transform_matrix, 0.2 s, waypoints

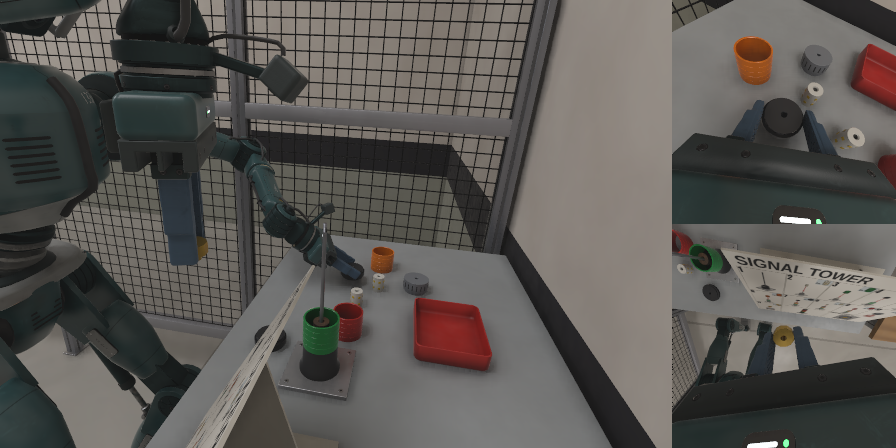R 484 -245 1084, 0 0 -100, 37 -93 -1, 27. L 563 284 800, 77 28 -58, 34 -94 -1, 55. Base. Camera 657 -506 1217, -16 92 -36, 98 19 5
right matrix: 0.930 0.368 -0.004 0.484 0.368 -0.930 0.005 -0.245 -0.002 -0.006 -1.000 1.084; gripper: 0.027
left matrix: 0.547 0.336 0.767 0.563 0.189 -0.942 0.277 0.284 0.815 -0.007 -0.579 0.800; gripper: 0.055
base: 0.000 0.000 0.000

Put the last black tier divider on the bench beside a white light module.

right gripper: 0.000
left matrix: 0.548 0.335 0.767 0.562 0.190 -0.942 0.276 0.284 0.815 -0.006 -0.580 0.784; gripper: 0.045
